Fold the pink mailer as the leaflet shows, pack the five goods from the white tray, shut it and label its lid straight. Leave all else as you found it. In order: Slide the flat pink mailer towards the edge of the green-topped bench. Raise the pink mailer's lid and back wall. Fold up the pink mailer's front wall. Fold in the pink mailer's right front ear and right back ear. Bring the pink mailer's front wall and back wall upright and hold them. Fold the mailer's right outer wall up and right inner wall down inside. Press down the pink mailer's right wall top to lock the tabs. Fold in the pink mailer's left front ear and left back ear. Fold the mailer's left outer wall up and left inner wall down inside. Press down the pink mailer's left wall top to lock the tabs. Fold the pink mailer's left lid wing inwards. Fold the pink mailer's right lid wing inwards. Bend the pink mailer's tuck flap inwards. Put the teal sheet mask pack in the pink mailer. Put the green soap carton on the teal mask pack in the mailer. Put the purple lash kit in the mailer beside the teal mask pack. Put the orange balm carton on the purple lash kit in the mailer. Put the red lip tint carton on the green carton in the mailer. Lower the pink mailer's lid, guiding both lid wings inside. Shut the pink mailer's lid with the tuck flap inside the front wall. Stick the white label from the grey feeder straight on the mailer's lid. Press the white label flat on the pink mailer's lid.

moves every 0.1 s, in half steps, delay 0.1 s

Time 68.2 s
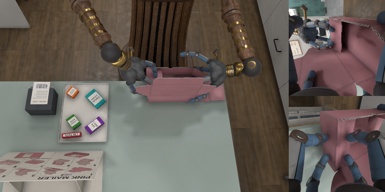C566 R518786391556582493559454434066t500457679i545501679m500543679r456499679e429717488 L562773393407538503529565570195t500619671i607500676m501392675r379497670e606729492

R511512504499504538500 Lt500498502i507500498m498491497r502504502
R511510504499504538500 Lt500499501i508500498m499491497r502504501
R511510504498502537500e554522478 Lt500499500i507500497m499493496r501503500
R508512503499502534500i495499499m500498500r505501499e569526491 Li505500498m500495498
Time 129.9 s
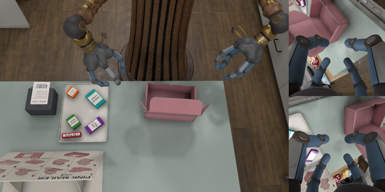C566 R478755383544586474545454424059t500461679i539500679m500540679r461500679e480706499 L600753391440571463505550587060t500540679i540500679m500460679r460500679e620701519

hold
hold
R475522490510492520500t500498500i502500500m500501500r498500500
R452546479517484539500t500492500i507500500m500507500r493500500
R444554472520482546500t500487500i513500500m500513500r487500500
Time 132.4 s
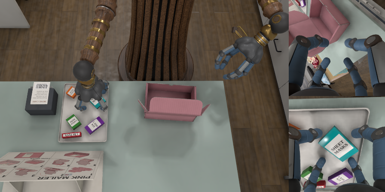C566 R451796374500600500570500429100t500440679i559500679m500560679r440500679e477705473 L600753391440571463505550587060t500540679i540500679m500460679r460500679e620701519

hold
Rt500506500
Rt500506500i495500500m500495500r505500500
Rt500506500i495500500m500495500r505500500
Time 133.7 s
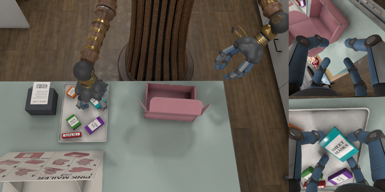C566 R451796374500600500570500429089t500447679i546500679m500555679r455500679e477705473 L600753391440571463505550587060t500540679i540500679m500460679r460500679e620701519

Rr504500500
Rr504500500
Rr504500500
Rr504500500
Rr504500500
Rr504500500
Rr504500500
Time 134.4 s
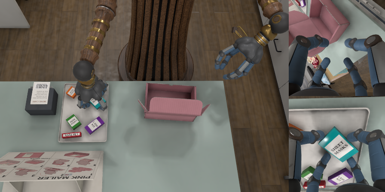C566 R451796374500600500570500429089t500446679i546500678m500555678r463500678e477705473 L600753391440571463505550587060t500540679i540500679m500460679r460500679e620701519

Rr504500500
Rr504500500
Rr504500500
Rr504500500
Rr504500500
Rr504500500
Rt500501500i498500500m500498500r502500499
Rt500506498i491500497m500491498r508500496
Rt500511497i484500495m500484496r514500493
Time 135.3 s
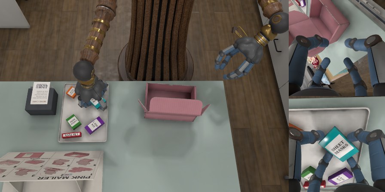C566 R451796374500600500570500429087t500447678i546500678m500554678r471500678e477705473 L600753391440571463505550587060t500540679i540500679m500460679r460500679e620701519

Rt500512497i483500494m500482495r516500492
hold
Rm500484496
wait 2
R502458504
R507418505498500501500
R533412513494502501500
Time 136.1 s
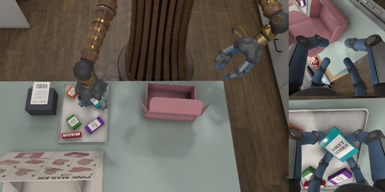C566 R451793374500600500570500429084t500448678i545500678m500553678r472500678e478705474 L600753391440571463505550587060t500540679i540500679m500460679r460500679e620701519

R563430525489502501500
R591448536484504499500
R609460541482504500500
R617466539482504500500
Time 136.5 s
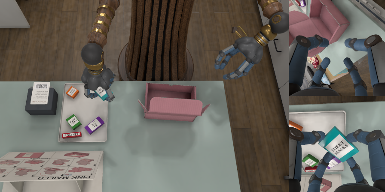C566 R464777378499600492569495428084t500448678i545500678m500553678r472500678e479706487 L600753391440571463505550587060t500540679i540500679m500460679r460500679e620701519

R619468534484504499500
R620474524488502499500
R620482513493502499500
R620488500
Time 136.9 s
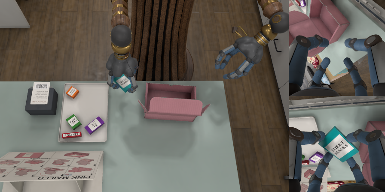C566 R493770385498598480567486427084t500448678i545500678m500552678r472500678e480706502 L600753391440571462505550587060t500540679i540500679m500460679r460500679e620701519

R622494490503500496500
R623498483505500497500
R624500480508500498500
R623498478508498498500
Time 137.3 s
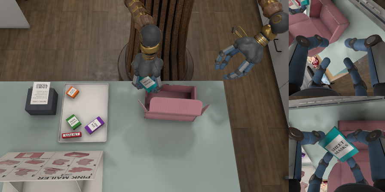C566 R517769383498598481566487426084t500448678i545500678m500552678r472500678e482706494 L600753391440571463505550587060t500540679i540500679m500460679r460500679e620701519

R620500477507498497500
R606510471512500497500
R586522463516500497500
R555542453518498496500
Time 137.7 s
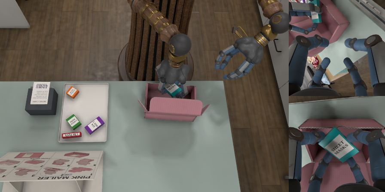C566 R543771378498599488566492425084t500448678i545500678m500552678r472500678e488705474 L600753391440571463505550587060t500540679i540500679m500460679r460500679e620701519

R527564451518498496500
R509582469512500497500
R499590489
R496574502
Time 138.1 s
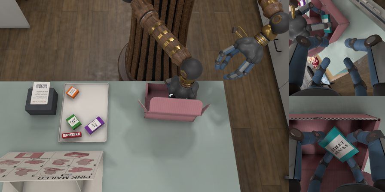C566 R552784368498600500566501425084t500448678i545500678m500552678r472500678e495700454 L600753391441571463505550587060t500540679i540500679m500460679r460500679e620701519

R495546504
R495520503
R496506502
hold
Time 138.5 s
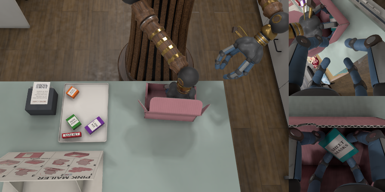C566 R551796369499600500566501425084t500448678i545500678m500552678r472500678e496699452 L600753391440571462505550587060t500540679i540500679m500460679r460500679e620701520

hold
Rt500508498i488499496m500488497r511500495
Rt500503499i496500499m500496499r504500498
Rt500499500i501500500m500501500r499500500
Rt500499500i501500500m500501500r499500500
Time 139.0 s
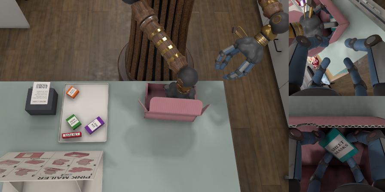C566 R551796368499600500566500425086t500447678i545500678m500553678r471500678e496699453 L600753391440571463505550587060t500540679i540500679m500460679r460500679e620701519

Rt500498500i502500500m500502500r498500500
Rt500498500i502500500m500502500r498500500
Rt500494500i508500500m500506500r492500500
Rt500491500i513500500m500509500r483500500
Rt500494501i511500501m500507501r478500501
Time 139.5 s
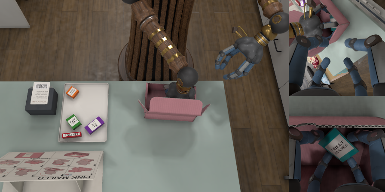C566 R551796368499600500566500425092t500444678i548500678m500556678r468500678e496699453 L600753391440571463505550587060t500540679i540500679m500460679r460500679e620701519

Rt500498501m500502501r477500501
Rt500502501i504500501m500498501
Rt500502500i504500501
hold
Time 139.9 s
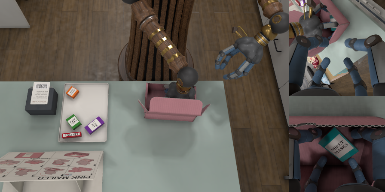C566 R551796368500600500566500425104t500439679i558500679m500562679r444500679e496699453 L600753391440571463505550587060t500540679i540500679m500460679r460500679e620701519

Rm500498500
hold
R497494504i503499500
R499456503
R499416503i500499500
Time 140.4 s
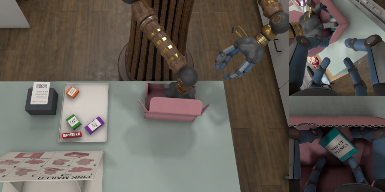C566 R551796369500600500566500425100t500440679i561500679m500560679r441500679e496699453 L600753391440571463505550587060t500540679i540500679m500460679r460500679e620701519

R494404514496498500500i498500500
R484414532489498501500
R470432552480500501500
R452450566477500502500
